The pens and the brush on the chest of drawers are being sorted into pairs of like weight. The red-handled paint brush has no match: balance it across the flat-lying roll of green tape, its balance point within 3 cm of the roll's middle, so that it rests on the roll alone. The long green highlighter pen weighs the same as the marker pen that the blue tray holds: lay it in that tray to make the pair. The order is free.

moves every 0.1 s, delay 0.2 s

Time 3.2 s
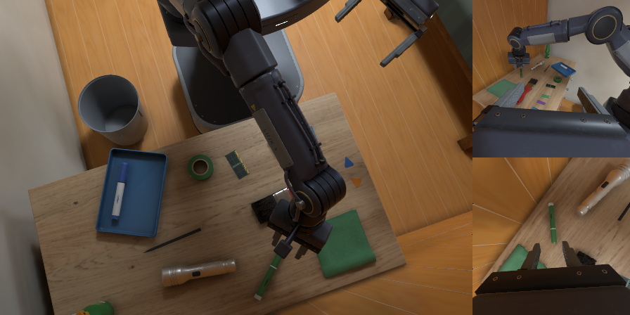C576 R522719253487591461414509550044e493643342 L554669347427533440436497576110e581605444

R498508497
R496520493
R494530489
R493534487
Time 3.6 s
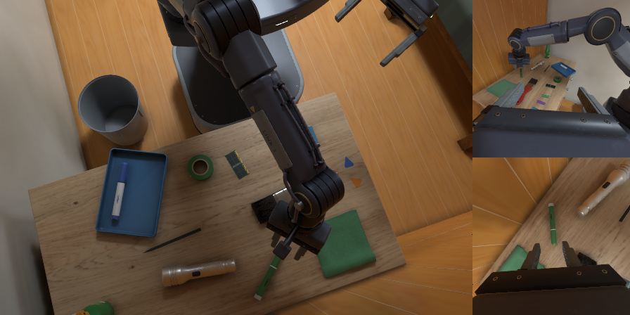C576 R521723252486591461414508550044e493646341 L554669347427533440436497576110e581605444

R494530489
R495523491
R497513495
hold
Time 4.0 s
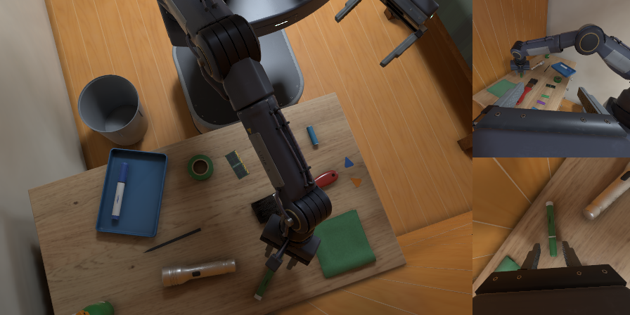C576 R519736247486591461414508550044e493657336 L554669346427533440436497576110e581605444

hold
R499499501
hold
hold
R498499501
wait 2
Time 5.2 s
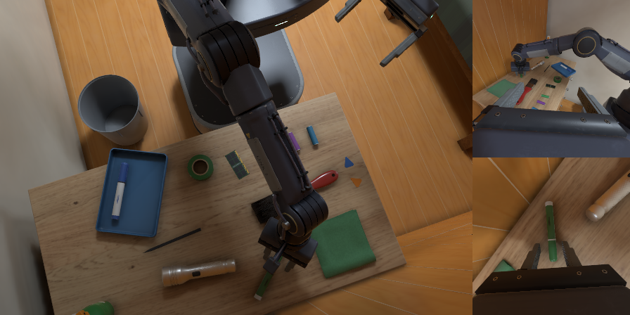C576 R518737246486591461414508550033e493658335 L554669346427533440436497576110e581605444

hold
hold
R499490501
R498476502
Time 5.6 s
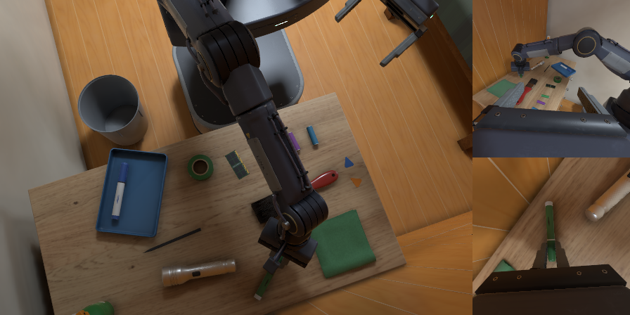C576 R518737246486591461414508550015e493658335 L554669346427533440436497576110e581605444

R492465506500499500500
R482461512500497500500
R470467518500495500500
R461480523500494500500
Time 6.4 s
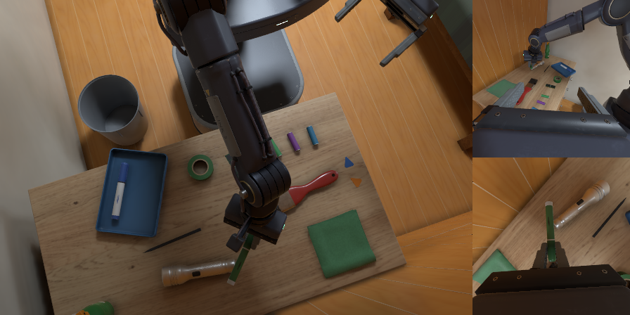C576 R497719260491591460408509539015e476627347 L554669347427533440436497576110e581605444

R455499527501494500500
R455499528500493500500
R456499527500493500500
R455499528500494500500
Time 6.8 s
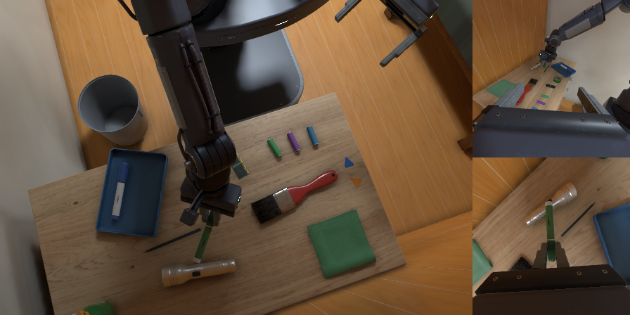C576 R477719272496591459405509530015e461617355 L554669346427533440436497576110e581605444

R455499528500494500500
R455498527500494500500
R456500527500494500500
R457504527500494500500
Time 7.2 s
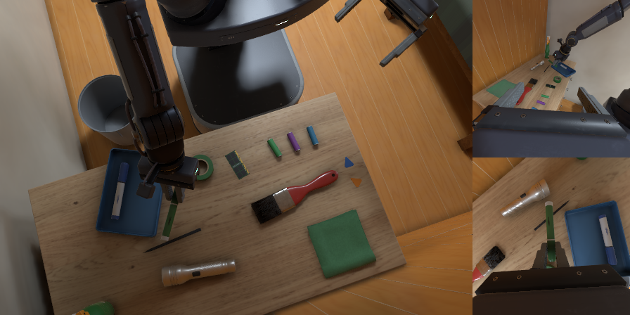C576 R458718284500591459402509520015e445612365 L554669346427533440436497576110e581605444

R464512522500495501500
R477519514500497501500
R488517508
R496507504
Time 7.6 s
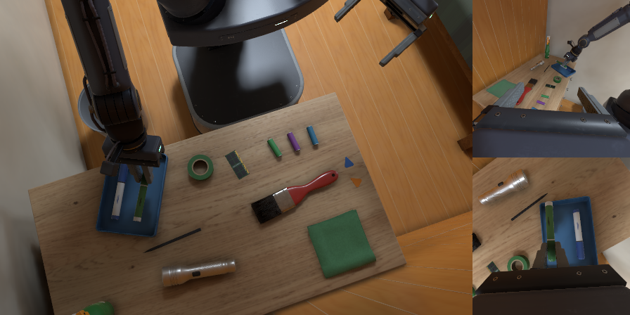C576 R443724294502591459401508513015e435611369 L554669346427533440436497576110e581605444

R499501502
hold
hold
hold
hold
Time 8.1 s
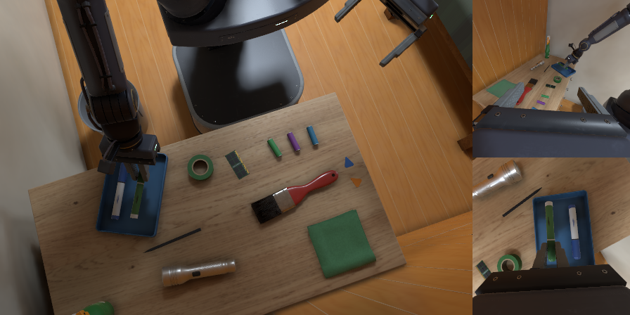C576 R442726295502591459401508513015e435612368 L554669346427533440436497576110e581605444

hold
R501499500
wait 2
R499500501
R499507501
R500515501
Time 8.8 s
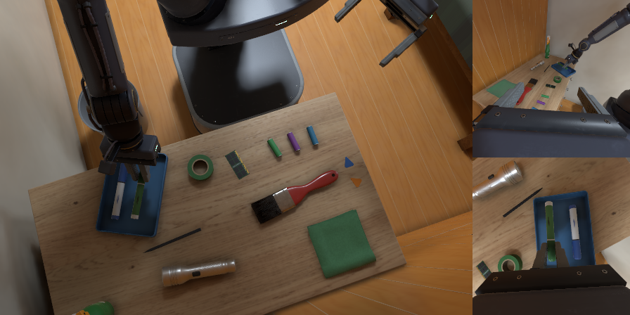C576 R442726294502591459401508513015e435612368 L554669346427533440436497576110e581605444

R500519501
R500517501
R500514501
R500509501
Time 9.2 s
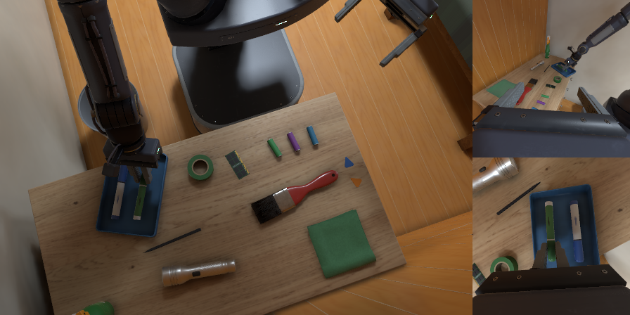C576 R442733294502591459401508513015e436615362 L554669346427533440436497576110e581605444

R499504501
R499501501500500500518
hold
hold
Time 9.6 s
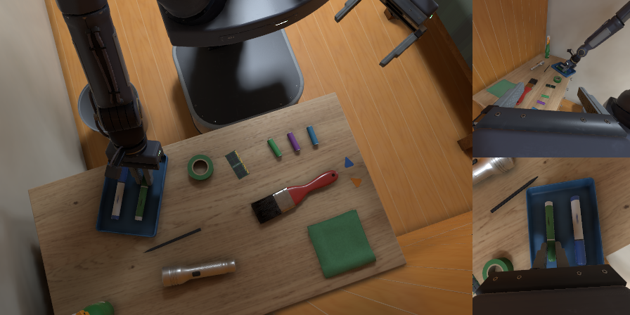C576 R442736294502591459401508513015e436616360 L554669346427533440436497576110e581605444

hold
hold
hold
hold
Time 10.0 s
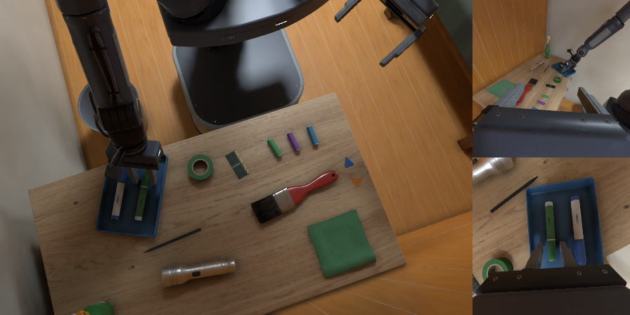C576 R442736294502591459401508513033e436616360 L554669346427533440436497576110e581605444

hold
R500484503 L496505490502501497500
R499467507 L491512477504502493500
R498457514 L486518466505502490500
R496454521500500499525 L484522460507502488494
R493456529 L484523457508503486500
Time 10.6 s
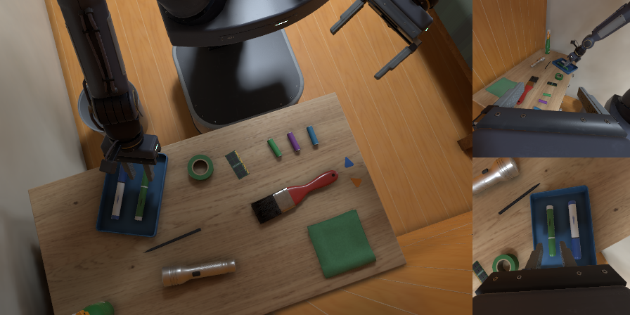C576 R441724297502591459401508513033e434611371 L550674337429542443437499578110e584606435

R491463536500500500540 L484523457508504486487
R489468543500499500540 L483524456508504486500
R488473545501499500540 L483524456508504485493
R489478541501500500540 L484524456508504485500
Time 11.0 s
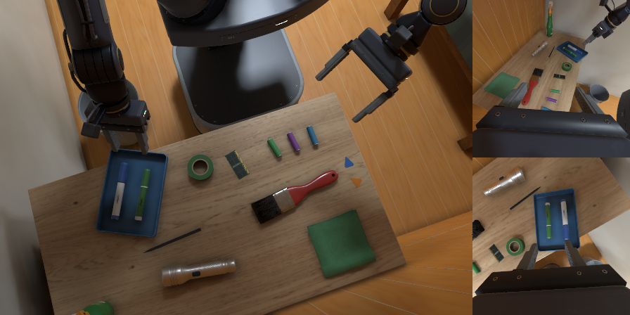C576 R438708312503591458401509512069e429605397 L543685318437562454442501582097e584609413

R491484534500500500526 L485525457508504486494
R495492519 L485527459509504486500
R498497507 L485529460509504486493
L485533462508504487500
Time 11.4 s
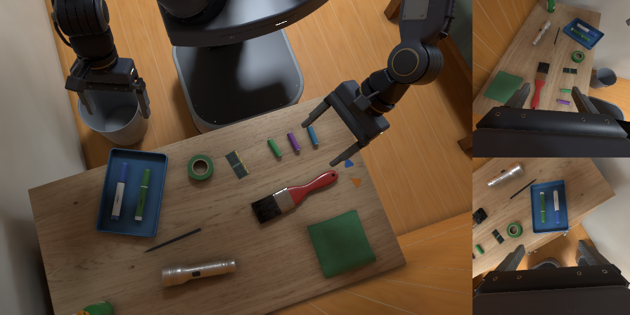C576 R434700326503591458401509512110e427605417 L535696299449580468449502586085e572617389

L486535467508504488500
L490534479507504489500
L494532489505503491500
L498519496503502496500
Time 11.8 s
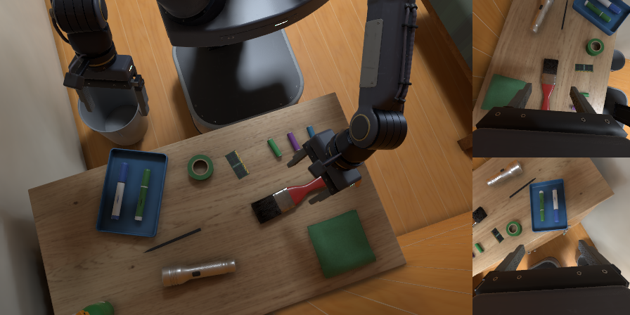C576 R434701326503591459401509512110e426605417 L529712285463591481455500589078e557633370

hold
L501499501
hold
hold
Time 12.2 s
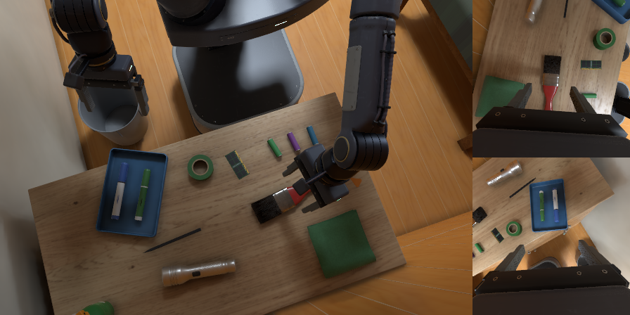C576 R434700326503591459401509512110e426605417 L528717284466593485457499590078e555637367

hold
hold
L501498502
hold
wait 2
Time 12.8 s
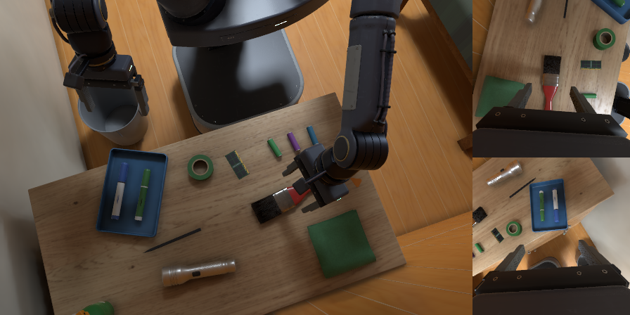C576 R434701326503591459401509512110e426605417 L528716284466593484457499590078e555637367

L498513500
L496528499
L495537499
L496536499
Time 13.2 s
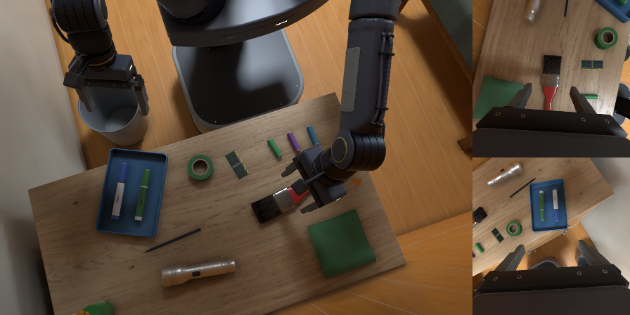C576 R434701326503591459401509512110e427605417 L527723283466593485457499590078e554640365

L496531499
L497521499499499500500
L498511500
L500503501
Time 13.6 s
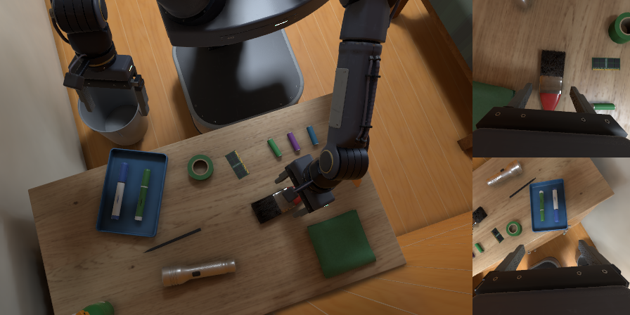C576 R434701326503591459401509512110e426605417 L525736282467593484456500590078e553646361

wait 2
L500499501500500500460
L500499501500500500460
L501499501500500500460
hold
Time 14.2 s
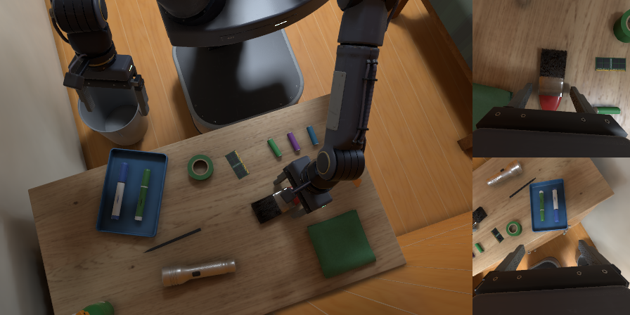C576 R434701326503591459401509512110e426605417 L525737282467593484456500590078e553647361

L501499501500500500460
L500499501500500500460
L500497501500500500490
L500487502500500500490
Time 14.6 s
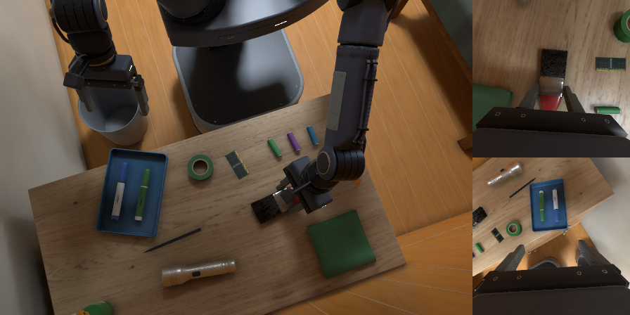C576 R434701326503591459401509512110e426605417 L525737282467593484456500590050e553647361

L499475502500499500490
L492466503500495499500
L484465505500490499500
L473471508500486499500
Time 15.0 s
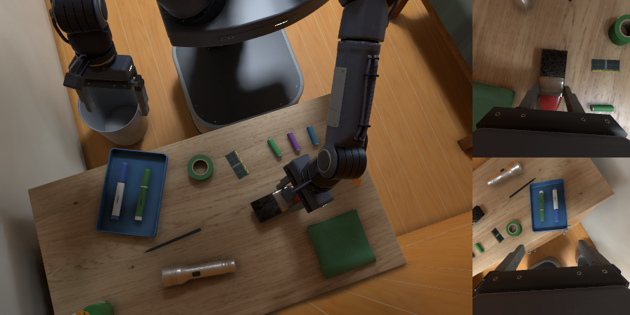C576 R434701326503591459401509512110e426605417 L525730283467593484455500589050e551642364

L467483510500485500500
L464492511500485500500
L463497511500484500500
L462501512499484500500
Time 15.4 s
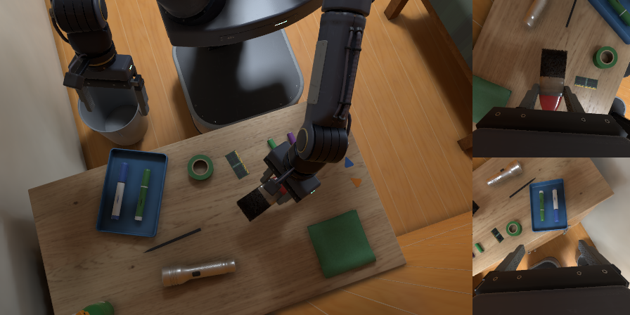C576 R434701326503591459401509512110e427605417 L512720286472593478437500578050e540633371

L463501512499485500500
L468500510499488500500
L473500508500491500500
L485500505
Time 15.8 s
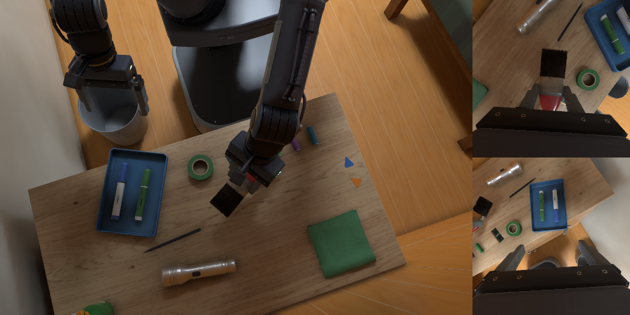C576 R434701326503591459401509512110e427605417 L495720291478593471421500561050e525631377

L496499502499499501500
hold
L501499502500500500500
hold
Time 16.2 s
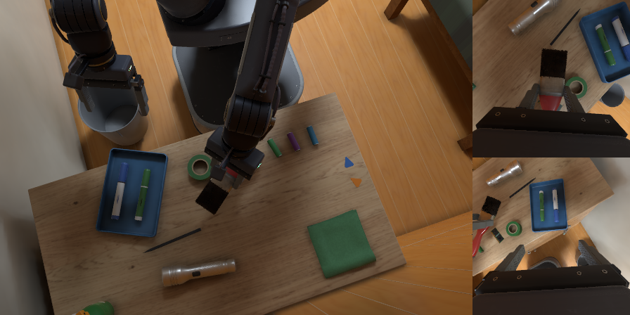C576 R434701326503591459401509512110e427605417 L490721292479593469417500556050e522631378

hold
L489501504
L477504508
L469507510
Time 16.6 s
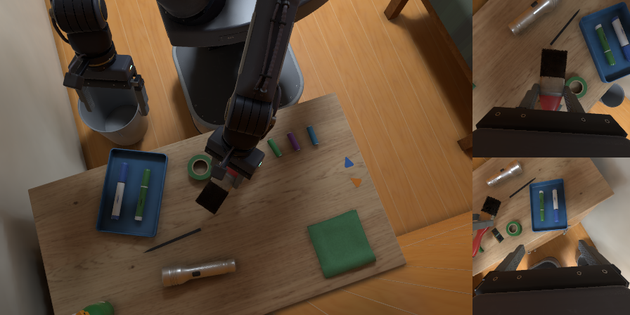C576 R434701326503591459401509512110e427605417 L489721293480593470417500556050e521632378

L468509510
L473514509
L481518508
L490517505
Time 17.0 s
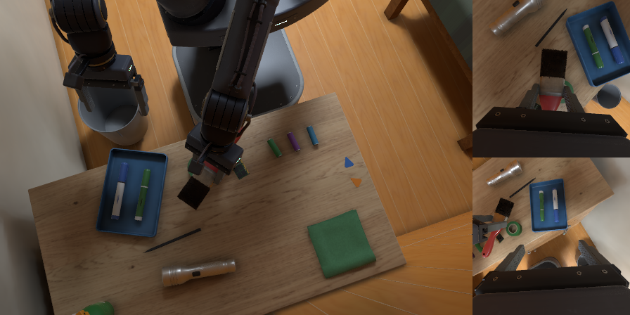C576 R434701326503591459401509512110e427605417 L476725297480593470417500556050e512636380

L496513502
L500506501
L501501501500500500520
hold
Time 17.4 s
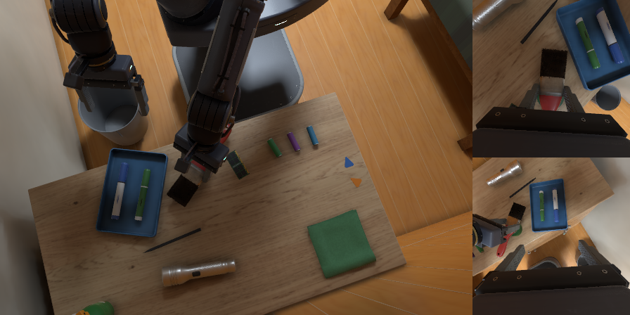C576 R434701326503591459401509512110e427605417 L472732298480593470417500556050e510639379

hold
L500499501
hold
hold
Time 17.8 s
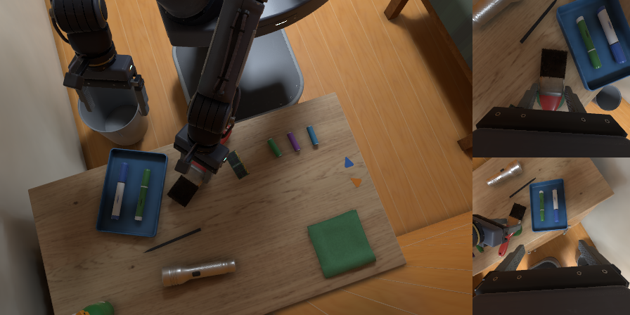C576 R434701326503591459401509512110e427605417 L472732298480593470417500556068e510639379

hold
hold
L502484503
L504467506
L506455512
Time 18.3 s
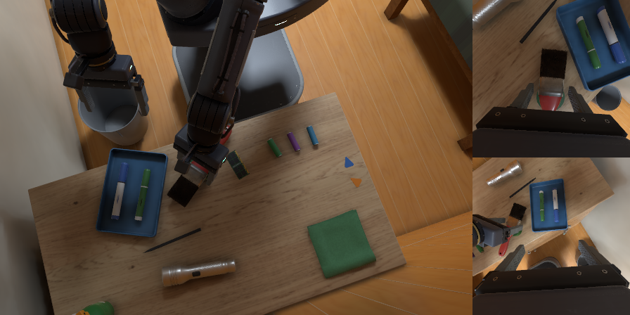C576 R434701326503591459401509512110e427605417 L472730298480593470417500556070e510638380

L510454518500500500520
L514453524
L517459529500500500540e512468532
L517467530e506473533
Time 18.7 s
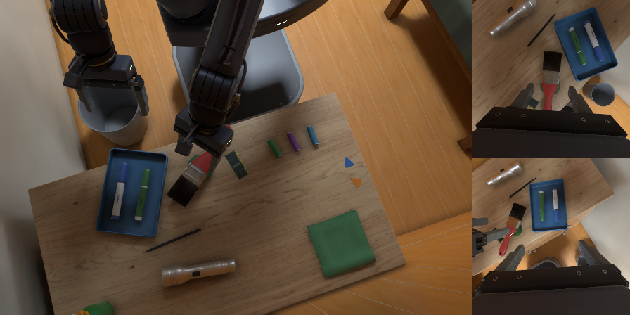C576 R434701326503591459401509512110e427605417 L476711305479593469417500556080e515624390

L514476527e504480528
L508488516e503490515
Le501498504
hold
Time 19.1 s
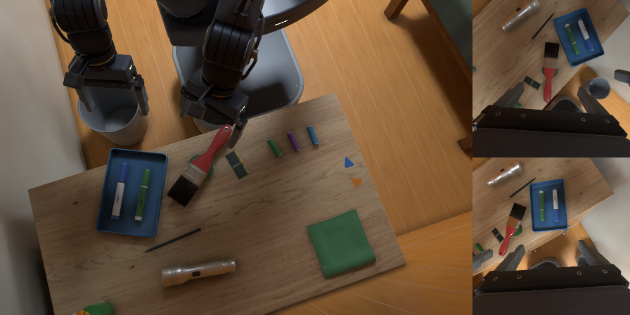C576 R434701326503591459401509512110e427605416 L482700316479593469417500556110e518615402

hold
L501499501
hold
hold
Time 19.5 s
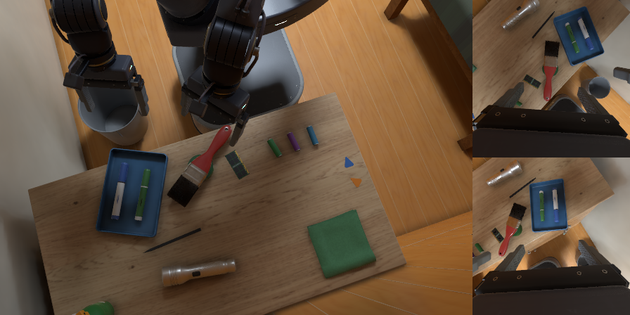C576 R434701326503591459401509512110e427605416 L482700316480593470417500556110e518615402

hold
hold
hold
hold
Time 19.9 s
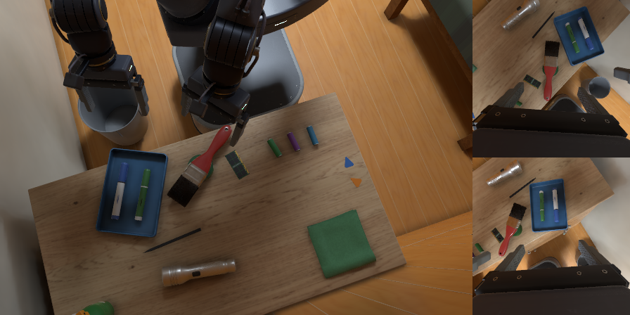C576 R434701326503591459401509512110e427605417 L482700315480593470417500556110e518615402

hold
hold
hold
hold
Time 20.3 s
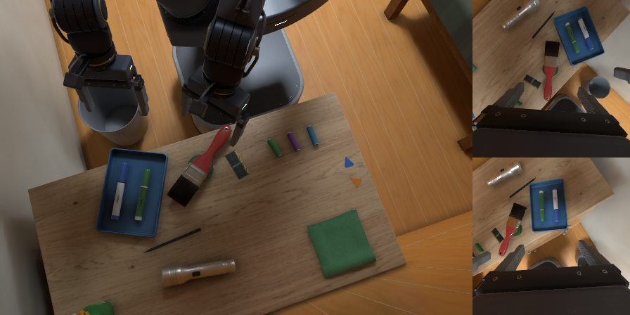C576 R434701326503591459401509512110e427605417 L482700315480593470417500556110e518615402

done
